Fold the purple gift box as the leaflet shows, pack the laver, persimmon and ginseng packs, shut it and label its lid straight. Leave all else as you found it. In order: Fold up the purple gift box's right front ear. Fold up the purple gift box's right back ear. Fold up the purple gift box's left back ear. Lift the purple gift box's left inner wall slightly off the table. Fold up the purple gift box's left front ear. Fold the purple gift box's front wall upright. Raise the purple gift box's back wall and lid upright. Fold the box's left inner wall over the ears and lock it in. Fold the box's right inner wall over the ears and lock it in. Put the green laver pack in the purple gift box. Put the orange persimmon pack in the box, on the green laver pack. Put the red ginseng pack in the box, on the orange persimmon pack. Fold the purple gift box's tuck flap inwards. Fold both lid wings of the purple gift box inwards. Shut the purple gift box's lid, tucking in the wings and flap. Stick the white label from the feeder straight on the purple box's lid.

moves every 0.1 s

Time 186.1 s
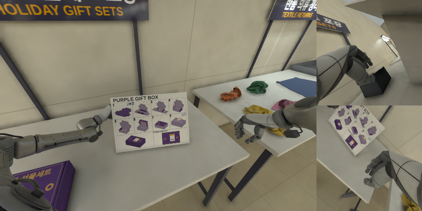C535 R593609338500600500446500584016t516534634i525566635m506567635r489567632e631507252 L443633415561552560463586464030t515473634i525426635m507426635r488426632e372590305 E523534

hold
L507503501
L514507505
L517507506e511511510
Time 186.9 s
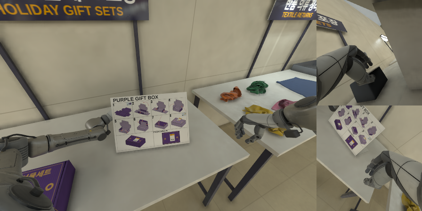C535 R593609338500600500446500584016t516534634i525566635m506567635r489567632e631506252 L453636419561552560463586464030t515473634i525426635m507426635r488426632e377595309 E523534

L515499504
L509498502
L503498500
hold
hold
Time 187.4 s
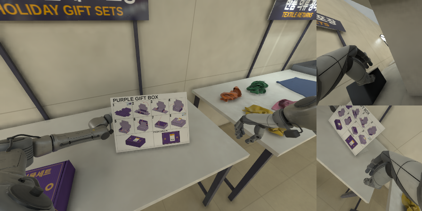C535 R593609338500600500446500584016t516534634i525566635m506567635r489567632e631506252 L456636420561552560463586464030t515473634i525426635m507426635r488426632e379597311 E523534

Lt500497500i500502500m500503500r500504500
Lt501495500i500504500m500504500r500506500
Lm500504500r500506500
Lt501496500i500504500m500504500r500506500
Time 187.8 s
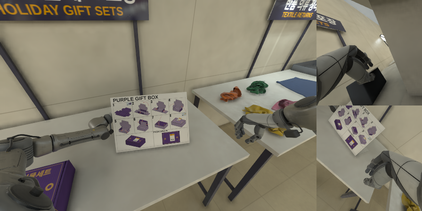C535 R593609338500600500446500584016t516534634i525566635m506567635r489567632e631506252 L456636420561552560463586464022t515468634i525429635m507430635r488431632e379597311 E523534

Lt501497500i500504500m500504500r500506500
Lt501497500i500504500m500505500r500506500
Lt501497500i500504500m500505500r500506500
Lt501496500i500504500m500505500r500506500
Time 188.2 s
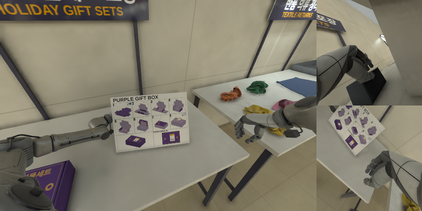C535 R593609338500600500446500584016t516534634i525566635m506567635r489567632e631506252 L456636420561552560463586464012t516464634i525435635m507437635r488440632e379597311 E523534

Li500504500m500505500r500506499
Lt501496500i500504500m500505500
Lt501496500i500504500m500505500
Li500504500m500505500
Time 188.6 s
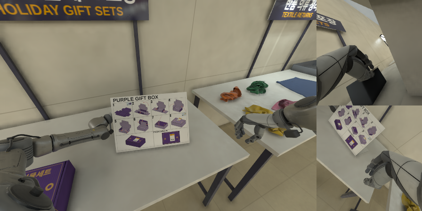C535 R593609338500600500446500584016t516534634i525566635m506567635r489567632e631506252 L456636420561551560463586464003t517460634i525440635m507442636r488444631e379597311 E523534

Lt500501500i500505500m500500499
Li500505500m500499499
Lt500496499i499501499m500503499
Lt501490497i499501498m500505499
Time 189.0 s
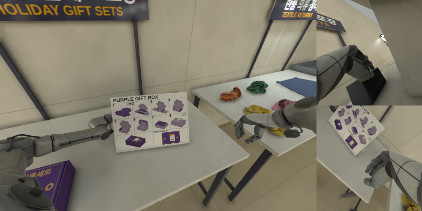C535 R593609338500600500446500584016t516534634i525566635m506567635r489567632e631506252 L456636420561551560463586464002t517461634i525443635m507442635r488444631e379597311 E523534

Lt501489497
Lt501492498i500502499
Lt500493498m499505498r500502499
Lt500494498
Lt500494498
Lt500494498
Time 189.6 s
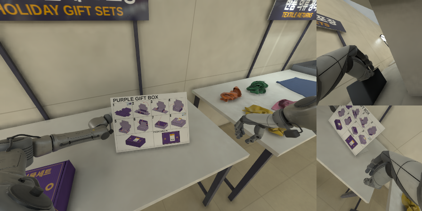C535 R593609338500600500446500584016t516534634i525566635m506567635r489567632e631507252 L456635420561551560463586464000t517458634i525443634m506442636r488444631e379597311 E523534

Lt500494498
hold
Lt500494498
Lt500494498
Lt500494498
Lt500494498m500505497
Lt500494498
L501498499500500500500t499494499
L500494499501500499500t499494499
L499489500502500497500t499494498
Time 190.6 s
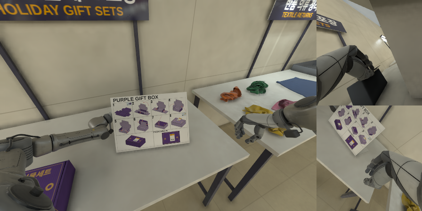C535 R593609338500600500446500584016t516534634i525566635m506567635r489567632e631507252 L456634420562551561464586465000t517457634i525443634m507444635r488445631e379597311 E523534

L498485502502500496500t499494498r501500500
L497482502501500495500t499494498
L495481502500499494500t499494498m500503499
L494481503500499494500t499495498i499503499
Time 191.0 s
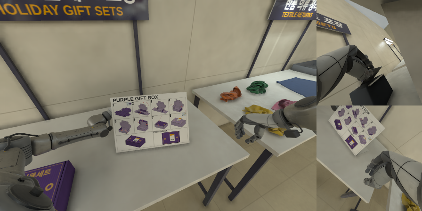C535 R593609338500600500446500584016t516534634i525566635m506567635r489567632e631506252 L454627422565544561472589465000t517457634i525442635m507445634r489445631e378596311 E523534

L493480503500500494500t499495498
L492478503500500494500t499495498
L490476502499499494500t499494498
L489475502499499494500t499494498e496489501
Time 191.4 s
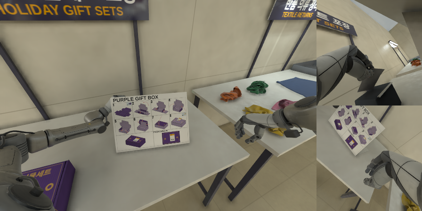C535 R593609338500600500446500584016t516534634i525566635m506567635r489567632e631506252 L450618424568539561480591464000t517457634i524443635m507445634r489445631e377593310 E523534

L488474502500499494500t499494498e496488501
L491480501501499495500t498494498
Lt498494498
L500497499500500499500t498494498
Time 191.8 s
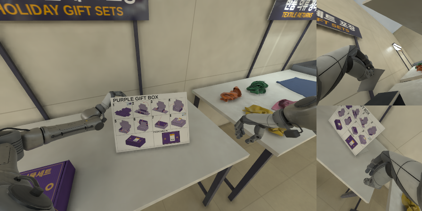C535 R593609338500600500446500584016t516534634i525566635m506567635r489567632e631506252 L447611425570535562485592464000t517457634i524443635m507445634r489445631e375589310 E523534

Lt498494498
Lt498494498
L493495494500500498500t498494498
L479488487500499495500t498494498
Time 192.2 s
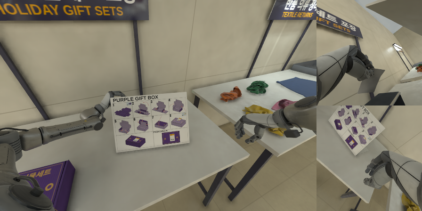C535 R593609338500600500446500584016t516534634i525566635m506567635r489567632e631506252 L445610423571534562488592464000t517457634i524443635m507445634r489445631e374588309 E523534

L469483483499498493500t498494498
L466483481499498492500t498494498
L466484480499498492500t498494498
L467486479499498492500t498494498e486479484
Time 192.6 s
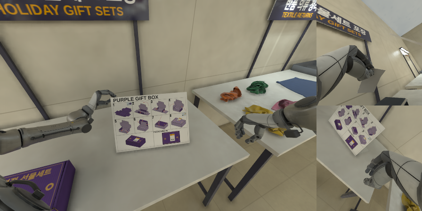C535 R593609338500600500446500584016t516534634i525566635m506567635r489567632e631507252 L432604417572528564498593462000t517457634i524443635m507445634r489445631e367581301 E523534

L466488477499498492500t498494498
L466491474499499493500t497494498
L465493471498499493500t497494498
L465494470498498493500t497494498
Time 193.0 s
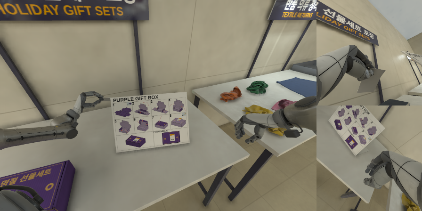C535 R593609338500600500446500584016t516534634i525566635m506567635r489567632e631507252 L417600407573521565509591460000t517457634i524443635m507445634r489445631e361570293 E523534

L473495477499498495500t497494498i500502500m499502500
L487497488t497494498
L498498497500500499500t497494498
Lt497494498m500502499
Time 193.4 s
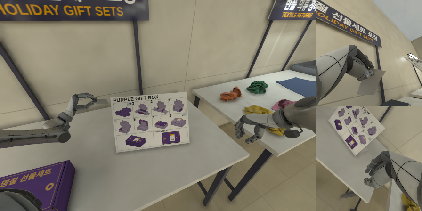C535 R593609339500600500446500584016t516534634i525566635m506567635r489567632e631507252 L410599401573519566514590459000t517457634i525443635m506445635r489445631e359564290 E523534

Lt497494498
Lt497494498 B498501502
Lt497494498 B493505508
Lt497494498 B485510516
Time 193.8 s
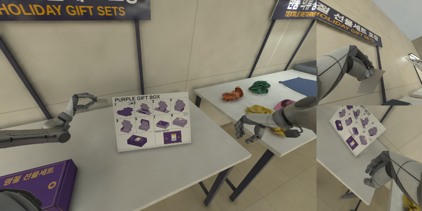C535 R593609338500600500446500584016t516534634i525566635m506567635r489567632e631506251 L409599401573519566514590459000t517457634i525443635m506446635r489445631e359564291 E523534

Lt496494498 B477516525
Lt496494498 B470521533
Lt496494498 B463526540
Lt496494498 B456529547
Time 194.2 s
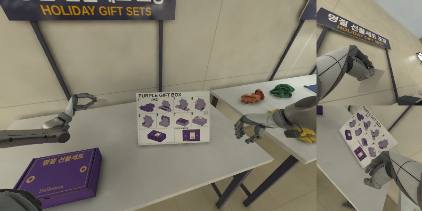C535 R593609338500600500446500584016t516534634i525566635m506567635r489567632e630506251 L409599401573519566514590459000t517457634i525443635m506446635r489445631e359564289 E523534

Lt496494498 B451532553
Lt496494498 B447534557
Lt496494498 B444536560
Lt496494498 B442537563
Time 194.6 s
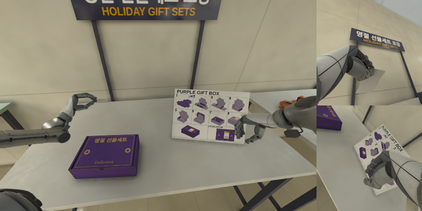C535 R593609338500600500446500584016t516534634i525566635m506567635r489567632e635506250 L410599401573519566514590459000t517457634i525443635m506446635r489445631e364564295 E523534

Lt497494498 B441538564
Lt497494498 B441538563
Lt497494498 B443537561
Lt497494498 B446535559
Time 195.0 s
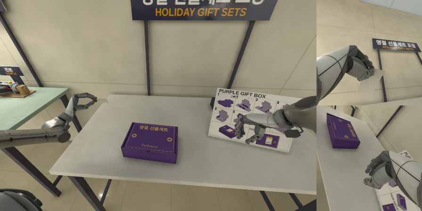C535 R594609338500600500446500584016t516534634i525566635m506567635r489567632e635506250 L410599401573519566514590459000t517457634i525443635m506446635r489445631e365564295 E523534

Lt497494498 B450532555
Lt497494498 B455529549
Lt497494498 B460526543
Lt497494498 B467523536
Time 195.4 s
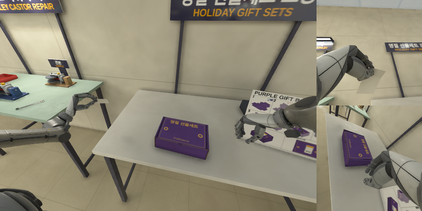C535 R594609339500600500446500584016t516534634i525566635m506567635r489567632e634507251 L410599401573519566514590459000t517457634i525443635m506446635r489445631e363564293 E523534

L501499499t497494498 B474518528
Lt497494498 B482513520
Lt497494498 B490507511
Lt497494498
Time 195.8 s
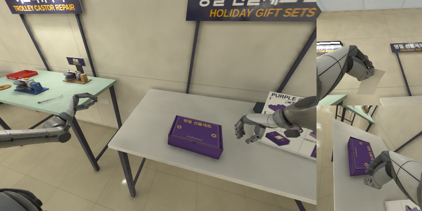C535 R594609339500600500446500584016t516534634i525566635m506567635r489567632e632507253 L411599402573519566514590459000t517457634i525443635m506446635r489445631e361564291 E523534

Lt497494498i500503499
Lt497494498
Lt497494498
Lt497494498i499502499
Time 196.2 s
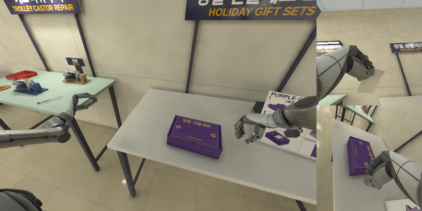C535 R593609338500600500446500584016t516534634i525566635m506567635r489567632e630507252 L410599401573519566514590459000t517457634i525443635m506445635r489445631e359564290 E523534

Lt497494498m500503498
Lt497494498
Lt497494498
Lt497494498m500502499
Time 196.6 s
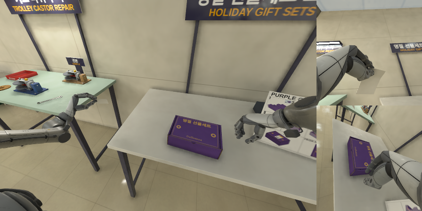C535 R593609338500600500446500584016t516534634i525566635m506567635r489567632e631507252 L410599401573519566514590459000t517457634i525443635m506446634r489445631e359564290 E523534

Lt497494498
R500501508499497500500 L511499496500501500500t497494498
R502507529497490500500 L534500492499504499500t497494498
R503512546495485501500e486530548 L552500489499507499500t497494498
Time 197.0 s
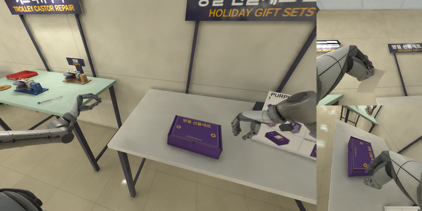C535 R594611347500600497438502579016t516534634i525566635m506567635r489567632e629509259 L419599400575519563513590458000t517457634i525443635m507445635r489445631e360565291 E523534

R502513553494483501500e486543552 L559501489499508499500t497494498
R502513551494482501500e484552551 L560500488499508499500t497494498
R503512550495483501500e478560552 L559499486499508499500t497494498
R502509539496487501500e476553542 L558499485499508499500t497494498
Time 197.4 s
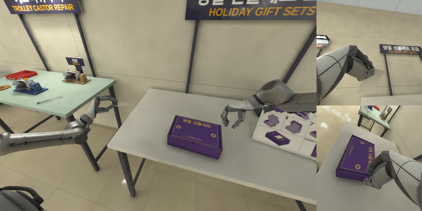C535 R594617368500599487420508560016t516534634i525566635m506567635r489567632e621530279 L444600394582519554510589455000t517457634i525443635m507445635r489445631e361573293 E523534

R501503519498493500500 L559500485498508499500t497494498
L559500486498508499500t497494498
L559499485499508499500t497494498e515528517
L560499486499508499500t497494498
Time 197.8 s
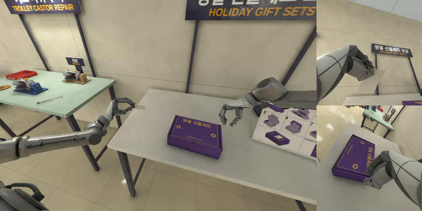C535 R594617371501599486418508557016t516534634i525566635m506567635r489567632e618536285 L470601388588518544506588452000t517457634i525443635m507445635r489445631e366584298 E523534

L560500487499508500500t497494498
L559501488498508500500t497494498
L559501487498507499500t497494498i500503499
L559501487499507499500t497494498e531527525
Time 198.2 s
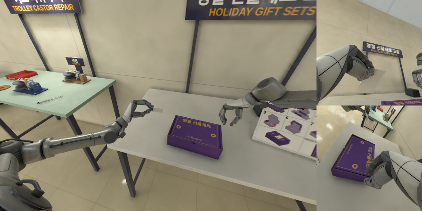C535 R594617371501599486418509557016t516534634i525566635m506567635r489567632e618536285 L492601383592518536503586450000t517457634i525443635m507445635r489445631e375597306 E523534

L560500487499508499500t497494498
L560500487499508499500t497494498
L560501487498508499500t497494498
L559501487498508500500t497494498
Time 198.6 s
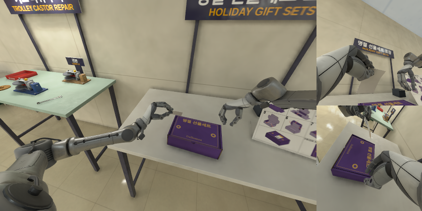C535 R594617371501599486418509557016t516534634i525566635m506567635r489567632e617536285 L517602378595516525499586448000t517457634i525443635m507445635r489445631e390607316 E523534

L559501487499508500500t497494498
L559501488499507499500t497494498m500503499
L559501488498507499500t497494498
L551506490496506501500t497494498
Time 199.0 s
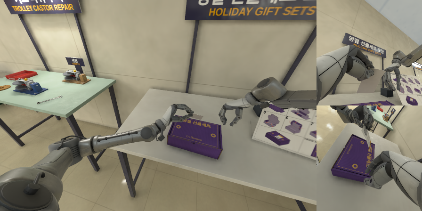C535 R594617371501599486418508557016t516534634i525566635m506567635r489567632e617536285 L545603372598515513494584446000t517457634i525443635m507445635r489445631e408614325 E523534

L533516495493504503500t497494498
L515518499492502503500t497494498
L504511500t497494498
R499499499 Lt497494498
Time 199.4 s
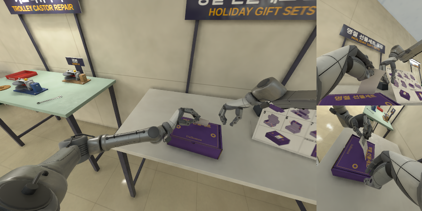C535 R594617371501599486418508557016t516534634i525566635m506567635r489567632e617536285 L551609371598519509490579440000t517457634i525443635m507445635r489445631e415615328 E523534

Lt497494498
Lt497494498
Lt497494498
L500499500t497494498
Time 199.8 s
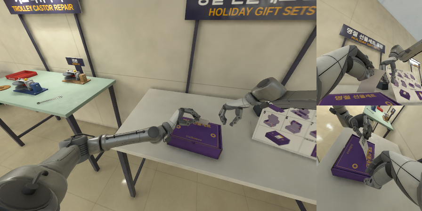C535 R594617371501599486418508557016t516534634i525566635m506567635r489567632e617536285 L551609372598519509490579440000t517457634i525443635m507445635r489445631e415615328 E523534

L502503504t497494498
L504509509t497494498
L504512508t497494498
L502511504t497494498i499502499
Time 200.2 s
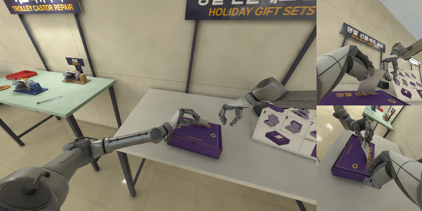C535 R594617371501599486418508557016t516534634i525566635m506567635r489567632e617536285 L552612375598519508490579440000t517457634i525443635m507445635r489445631e418618327 E523534

L499510497499500500500t497494498
L497509492497499501500t497494498
L496509489495499502500t497494498
L496509489494500503500t497494498i500503499
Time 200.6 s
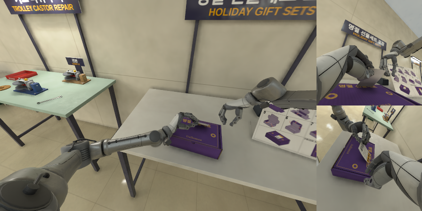C535 R594617371501599486418508557016t516534634i525566635m506567635r489567632e617536285 L551618372597521508489576436000t517457634i525443635m507446635r489445631e417619325 E523534

L497510491493500503500t497494498
L498510493492500503500t497494498
L499511495491501503500t497494498
L499510497491501504500t497494498
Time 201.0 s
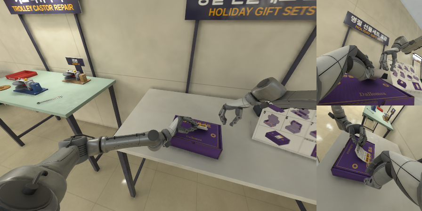C535 R594617371501599486418508557016t516534634i525566635m506567635r489567632e617536285 L550623370596526505486567427000t517457634i525443635m507445635r489445631e414615328 E523534

L499506498494500503500t497494498
Lt497494498
Lt497494498
Lt497494498
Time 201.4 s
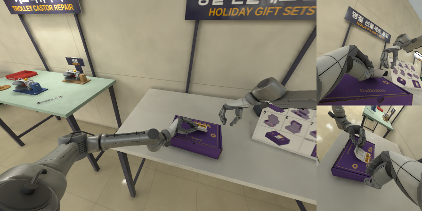C535 R594617371501599486418508557016t516534634i525566635m506567635r489567632e617536285 L550624369596528504485564424000t517457634i525443635m507445635r489445631e414612330 E523534

R498499499 Lt497494498i499502499
R486503502501502500500e498508504 Lt497494498
R471508506502504499500e494509507 Lt497494498
R464511509502504499500 Lt497494498
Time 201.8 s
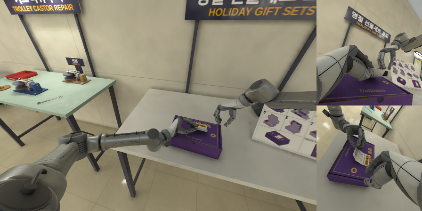C535 R586620373501599488421508560016t516534634i525566635m506567635r489567632e616537286 L550624369596528504484564424000t517457634i525443635m507445635r489445631e414612330 E523534

R462510509502504499500 Lt497494498
R462510509503505499500 Lt497494498
R464510508503505499500 Lt497494498
R469511506502504499500 Lt497494498
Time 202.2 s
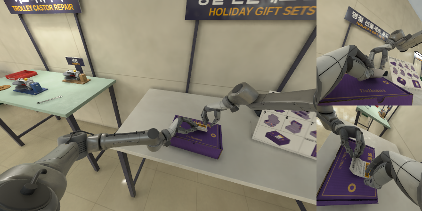C535 R571624378502600490425508565016t516534634i525566635m506567635r489567632e610537290 L550624369596528504484564424000t517457634i525443635m507445635r489445631e414612330 E523534

R476512505502503499500 Lt497494498
R486512503 Lt497494498
R494512500 Lt497494498
R498512499 Lt497494498
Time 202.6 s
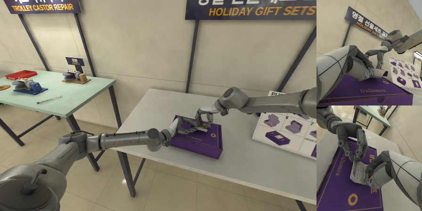C535 R565629379503600491426508567016t516534634i525566635m506567635r489567632e606540293 L550624369596528504484564424000t517457634i525443635m507445635r489445631e414612330 E523534

R499512498 Lt497494498
R500509498 Lt497494498m499503498
Ri501503501m501504502 Lt497494498
Rm501506502 Lt497494498
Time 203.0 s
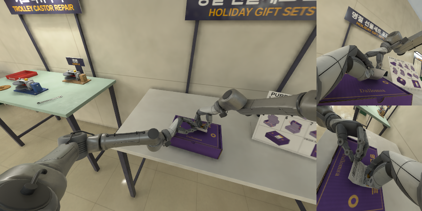C535 R565631380502600493426507567013t516534634i524563634m506562633r489567632e606542294 L550624370596528504484564425000t517457634i525443635m506446635r489444631e414612330 E523534

Ri501505502m501507503 Lt497494498
Ri501506503 Lt497494498
R501507498499499500500t500502500i500505502m500504503 Lt497494498
R500507498499498500500t500507498i500501500m500502501 Lt497494498
